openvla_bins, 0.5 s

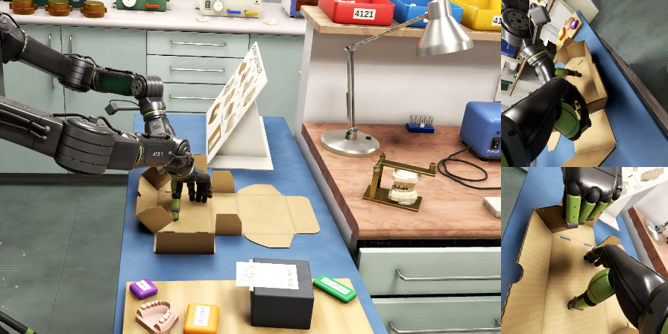R -160 96 1549, -6 90 44, 35 -39 85, 91, tips 15 -7 124, 21 99 125, 5 99 124, -13 98 122, -28 98 105. L -224 15 1613, 15 87 47, -23 -43 87, 0, tips 17 -37 106, 19 -51 108, 7 -45 62, -10 -43 56, -22 -41 51. Base. Camera 778, 8 -90 -43

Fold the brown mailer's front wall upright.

128 128 128 128 128 128 196 128 131 128 128 128 128 128 126 128 128 128 128 128 128 128 133 129 129 127 126 131 1 128 128 128 128 128 128 128 128 128 128 128 128 128 128 128 128 128 128
